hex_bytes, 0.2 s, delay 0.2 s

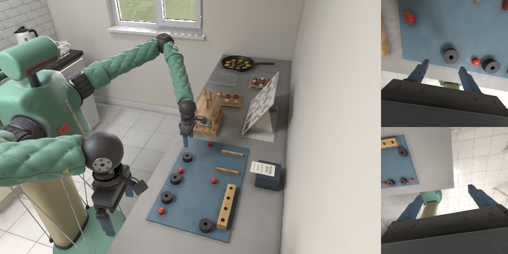R -198 589 426, 0 100 0, -21 0 -98, 110. L -33 914 1101, 0 100 0, -33 0 -94, 74. Base. Camera 1900, -2 60 80, 100 3 0

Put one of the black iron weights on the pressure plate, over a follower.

80480080280080080000080282D8FD80080080054D800800800
